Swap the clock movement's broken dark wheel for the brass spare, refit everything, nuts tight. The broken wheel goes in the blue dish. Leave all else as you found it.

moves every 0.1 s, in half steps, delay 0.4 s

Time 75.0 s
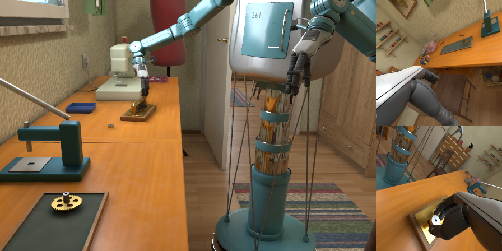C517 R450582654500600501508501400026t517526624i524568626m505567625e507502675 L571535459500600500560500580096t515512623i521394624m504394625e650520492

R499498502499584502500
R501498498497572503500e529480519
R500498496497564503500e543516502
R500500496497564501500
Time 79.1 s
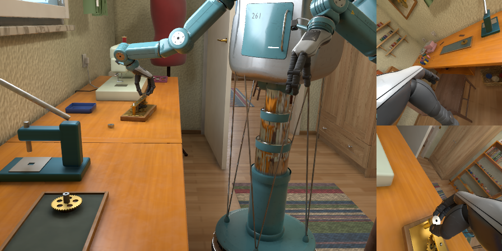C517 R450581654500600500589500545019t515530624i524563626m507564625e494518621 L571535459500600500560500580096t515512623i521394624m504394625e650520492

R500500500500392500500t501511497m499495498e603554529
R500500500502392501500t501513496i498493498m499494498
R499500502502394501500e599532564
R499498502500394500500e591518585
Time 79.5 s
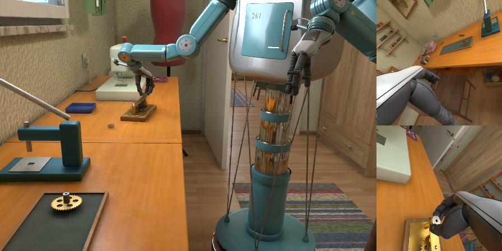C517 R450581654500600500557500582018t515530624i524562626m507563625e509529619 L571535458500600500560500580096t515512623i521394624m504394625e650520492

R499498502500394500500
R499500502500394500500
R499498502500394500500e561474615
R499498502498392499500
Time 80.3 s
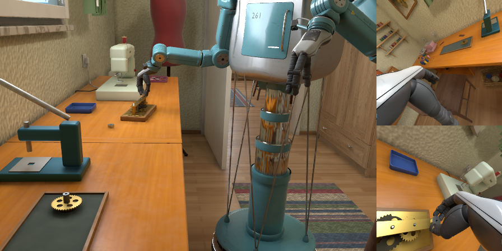C517 R450581653500600501420499560018t516530624i524563626m506563625e543531655 L571535459500600500560500580096t515512623i521394624m504394625e650520492

R497498501496414498500
R499498502498424499500e421394565
R499500502498432499500e433426533
R497500501500436500500
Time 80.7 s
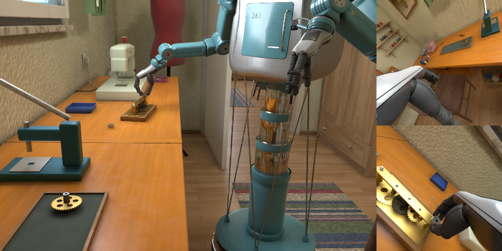C517 R450581653500600501401500489018t516530624i523563626m506563625e540513679 L571535459500600500560500580096t515512623i521394624m504394625e650520492

R497500501500428500500
R498498499498418499500t499512497i499492498
R498498499498408499500
R498498499498400499500
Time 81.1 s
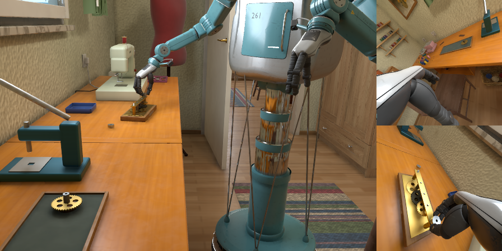C517 R450581654500600501420501440018t516530624i524563626m506563625e526498688 L571535459500600500560500580096t515512623i521394624m504394625e650520492

R499500497501394498500
R498500499501392498500
R498498499501410498500t499507498i499496499m500498499
R498496499499450497500t500501500i500499500m500499500
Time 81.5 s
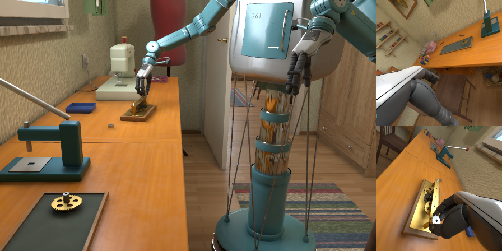C517 R450581654500600501468501405018t516530624i524563626m506562625e515502681 L571535459500600500560500580096t515512623i521394624m504394625e650520492

R500498500501482498500t500499500i500501500m500501500
Rt500498500i500501500m500502500
R501500498500518500500t500498500i500502500m500502500
R501500498500558500500t500497500i500502500m500503500
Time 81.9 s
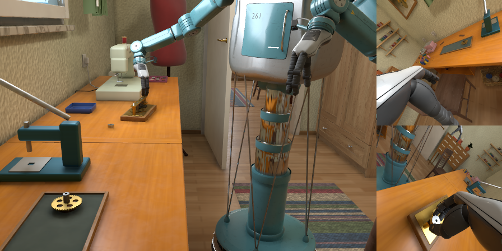C517 R450581654499600500534501406018t516529624i524563626m506563625e500502669 L571535458500600500560500580096t515512623i521394624m504394625e650520492

R501500498500592500500t499495500i499508499m500505500
R502500501500606500500t499495500i500506499m500505500e593492568
R500500500499606502500t499498500i500504499
R500500500499600502500m501502500
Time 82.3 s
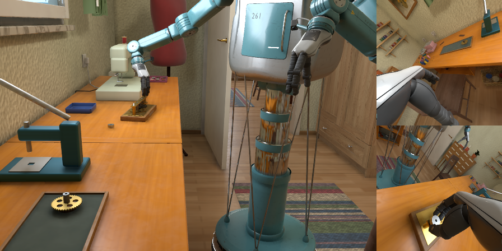C517 R449581654500600501528501404023t516527625i524565626m506565625e504502673 L571535458500600500560500580096t515512623i521394624m504394625e650520492

R499498502499592502500
R500498500499580502500i500499500
R502500496497568503500e533492515
R502500495497562503500e550532496
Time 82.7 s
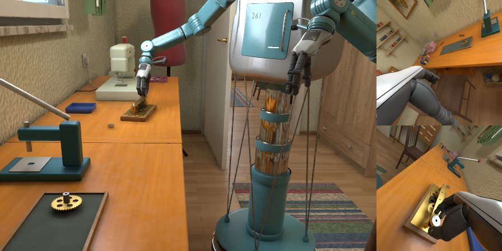C517 R450581654500600502457502410033t516523625i524571625m506570625e521500685 L571535459500600500560500580096t515512623i521394624m504394625e650520492

R499500497497566501500
R497498501499574502500
R497500501502582501500
R499500502502592501500
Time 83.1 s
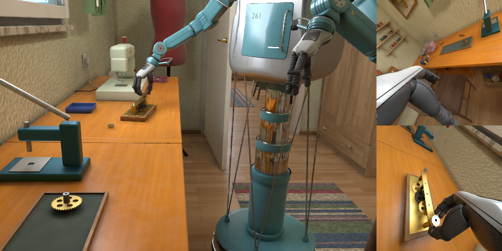C517 R450581654500600501416501445032t515523625i524570625m507571625e529499688 L571535459500600500560500580096t515512623i521394624m504394625e650520492

R499500502502602501500
R500500500502608501500
R500502500500610500500
R500502500501608498500
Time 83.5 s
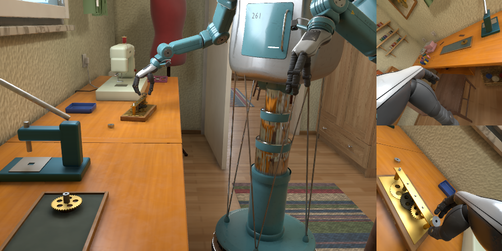C517 R450581653500600500400500496032t515523625i524570625m507571625e542519674 L571535459500600500560500580096t515512623i521394624m504394625e650520492

R501502498501608498500
R501500498503608499500
R501500498503608499500
R499500497501608498500
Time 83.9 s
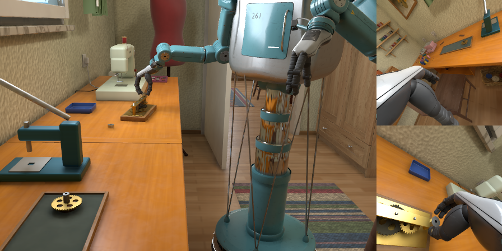C517 R450581654499600499425500566032t515523625i524570625m507571625e540534647 L571535459500600500560500580096t515512623i521394624m504394625e650520492

R499502497499608497500
R501502498501608498500
R501500498501608498500
R501500498499608497500
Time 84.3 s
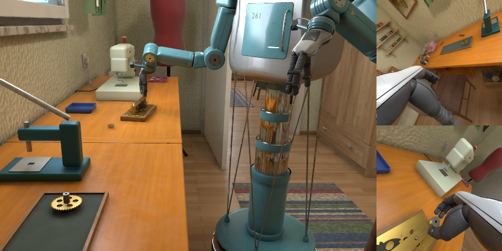C517 R450581654499600500493500600032t515523625i524570625m507571625e523535626 L571535459500600500560500580096t515512623i521394624m504394625e650520492

R498498499498602499500
R499498497500568500500
hold
hold
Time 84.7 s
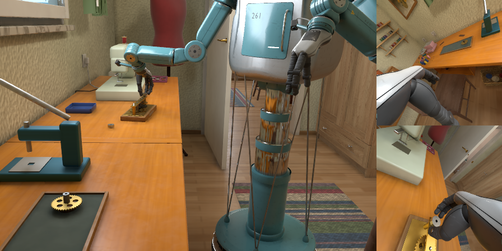C517 R450581654499600500565500576032t515523625i524570625m507571625e502524619 L571535459500600500560500580096t515512623i521394624m504394625e650520492

R500500500500500500500
R499500502
hold
Rt500506500i500496500m500495500
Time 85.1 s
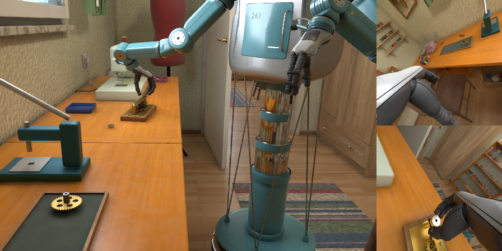C517 R450581653500600501589500545032t515523625i524570625m507571625e495518621 L571535459500600500560500580096t515512623i521394624m504394625e650520492

hold
Ri500496500m500495500
Rt500505500i500496500m500495500
Rt499500500i500496500m500495500
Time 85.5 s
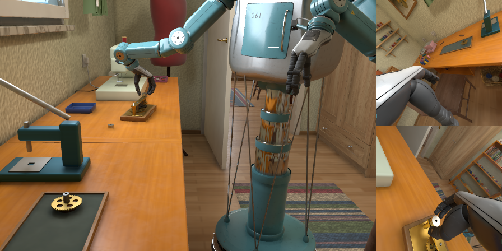C517 R450581654500600500589500545032t515523625i524570625m507571625e494518621 L571535459500600500560500580096t515512623i521394624m504394625e650520492

Rt500499500i500496500m500499500
Rt500502499i499500500m500499499
Rt501509498i499499500m500497499
Rt501513497i499497499m499495498
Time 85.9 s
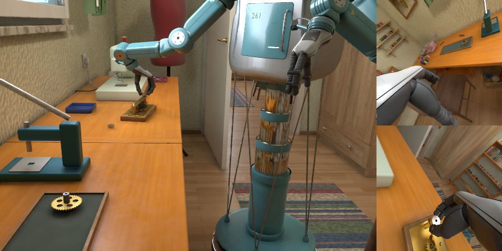C517 R450581654500600500589500545021t515529625i524565625m507565626e494518621 L571535459500600500560500580096t515512623i521394624m504394625e650520492

Rt501511497
R500500500500480500500
R500500500500440500500t500509498i500496499
R502500501500408500500
R502500501501396498500t500510497m500495498e597562508
R499502502501394498500t500512497i499495498m500494498
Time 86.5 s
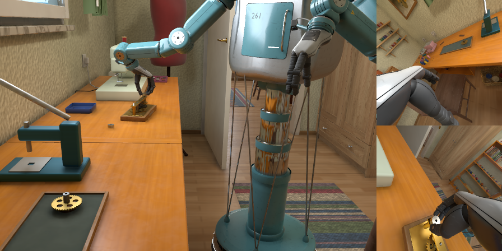C517 R450581654500600500589500545019t516530624i523564625m506564625e494518621 L571535459500600500560500580096t515512623i521394624m504394625e650520492

R499502502500392500500t500513496
R499500502500392500500t500513496i499495498m500494498
R499500502500392500500e596522584
R499500502500394500500
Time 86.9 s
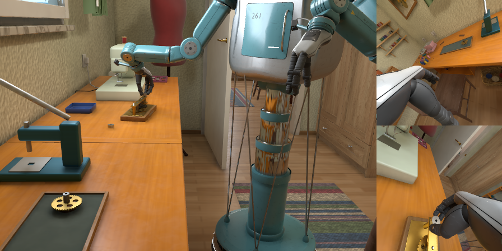C517 R450581654500600501544499590019t516530624i524564625m506564625e513531621 L571535458500600500560500580096t515512623i521394624m504394625e650520492

R499500502500394500500
R499500502497392501500e568478613
R499500502497392501500
R498500504498392499500
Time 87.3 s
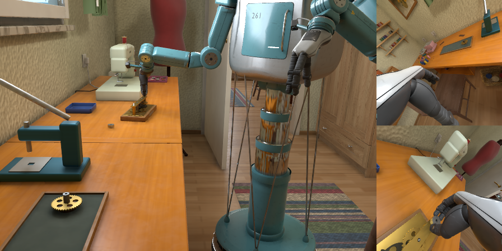C517 R450581653500600501469499595018t515530624i524563625m506563625e533536636 L571535458500600500560500580096t515512623i521394624m504394625e650520492

R498500504498394499500e506420634
R497500501497398501500
R497500501497406501500
R497500501498412499500
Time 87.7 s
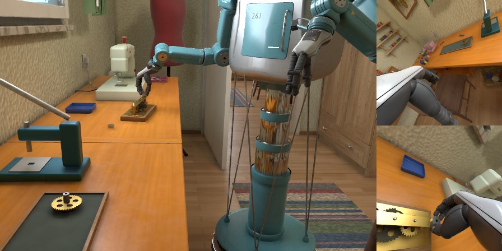C517 R450581653500600501411500546018t515530624i524564625m506564625e544529660 L571535459500600500560500580096t515512623i521394624m504394625e650520492

R497500501498422499500e421392570
R497500501498432499500t501511497i500496499e428418538
R497500503498436499500t501513497
R497500503501430498500i499495499
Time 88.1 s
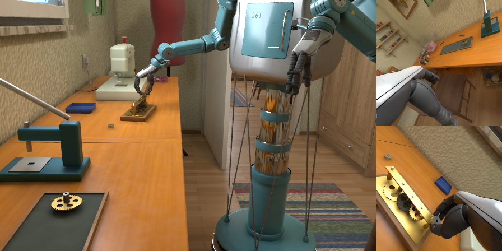C517 R450581653500600501403500477018t515530624i524563625m506564625e536508684 L571535459500600500560500580096t515512623i521394624m504394625e650520492

R497500501500420500500
R498500499498410499500
R499502497498400499500
R499502497499394497500
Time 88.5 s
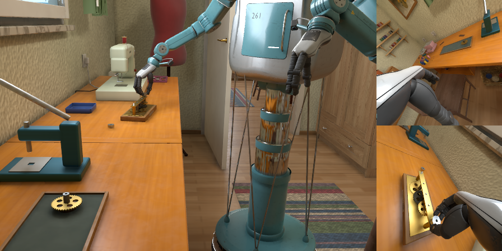C517 R450581654500600501426501433018t515530624i524563625m506563625e524497687 L571535459500600500560500580096t515512623i521394624m504394625e650520492

R499502497499392497500
R498500499499406497500t499509498i500496499m500496499
R498498499501442498500t500502500i500499500m500499500
Rt500499500i500501500m500501500
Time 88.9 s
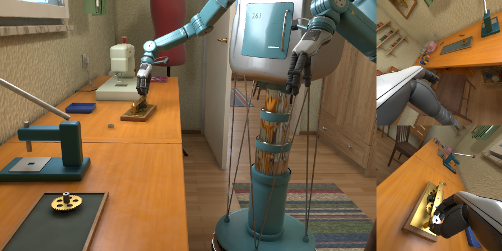C517 R450581654499600501483501401018t516530624i524564625m506563625e511502679 L571535459500600500560500580096t515512623i521394624m504394625e650520492

R501500498500494500500t500498500i499501500m500501500
R501502498500510500500t499498500i500502500m500502500
R501502498500548500500t499498500i500502500m500503500
R501502498500586500500t499494500i500506500m500506500
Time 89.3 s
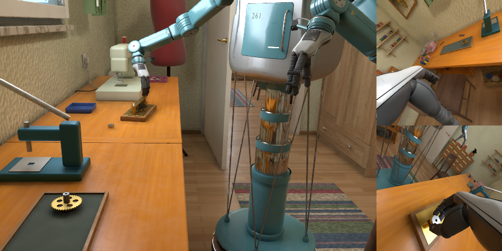C517 R450581654499600500536501407020t516530625i524565625m506564625e500502669 L571535458500600500560500580096t515512623i521394624m504394625e650520492

R502500501498604499500i500504500
R502498501498606499500t500496500e589488560
R500498500499602502500t500499500
R500500500499596502500m501500500
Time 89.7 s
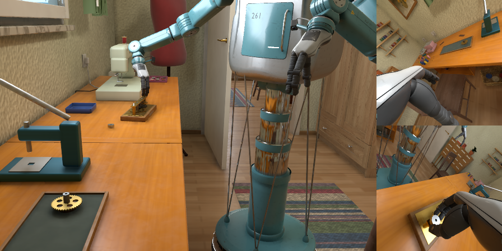C517 R449581654499600501515501401025t516527625i524567625m506567625e507502676 L571535458500600500560500580096t515512623i521394624m504394625e650520492

R500498500499582502500
R501498498499566502500e519472522
R500500496497558501500e532506506
R502500496497560501500
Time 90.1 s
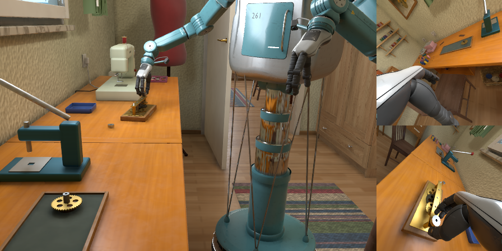C517 R450581654501600501453502412033t515522625i524570625m506571625e520500685 L571535459500600500560500580096t515512623i521394624m504394625e650520492

R501498498499568502500
R497498501501576503500
R497500503502586501500
R499502502500596500500
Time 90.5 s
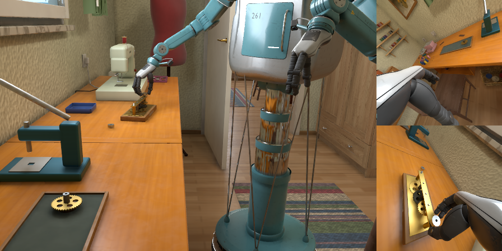C517 R450581653501600500413501451033t515522625i524570625m507571625e530499688 L571535459500600500560500580096t515512623i521394624m504394625e650520492

R500502500500604500500
R500500500502608501500
R500500500503608499500
R501502498501608498500e447540389
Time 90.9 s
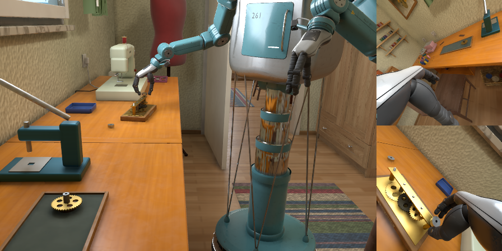C517 R450581654500600500400500505033t515523625i524570625m507571625e543521672 L571535459500600500560500580096t515512623i521394624m504394625e650520492

R501502498501608498500
R500502500503606499500e419508411
R501502498501606498500
R500500500501608498500
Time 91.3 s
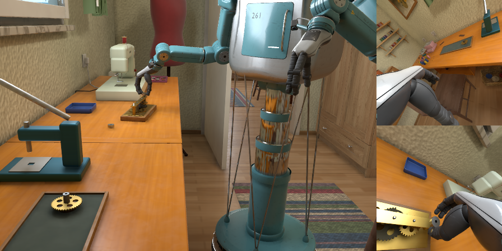C517 R450581654499600499431500573033t515523625i524570625m507571625e538534646 L571535459500600500560500580096t515512623i521394624m504394625e650520492

R502500496501584498500
R500500496501542498500
R501500498501512498500
hold
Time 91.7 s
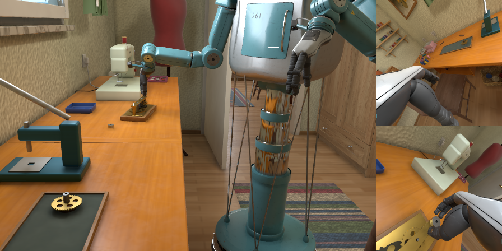C517 R450581654499600500501500600033t515523625i524570625m507571625e521534629 L571535459500600500560500580096t515512623i521394624m504394625e650520492

R500500500
Rt500505500i500497500m500497500
Rt500507500i500495500m500495500
Rm500495500
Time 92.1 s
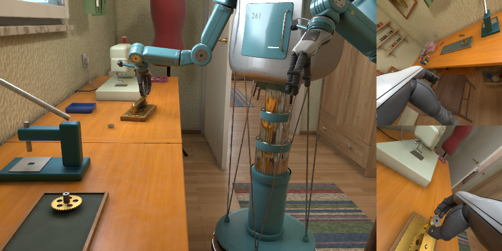C517 R450581654499600501529500596033t515523625i524570625m507571625e516532625 L571535459500600500560500580096t515512623i521394624m504394625e650520492

Rt500506500i500495500m500494500
Rt500501500i500495500m500494500
Rt500500499i500495500m500497500
Rt500505499i500499500
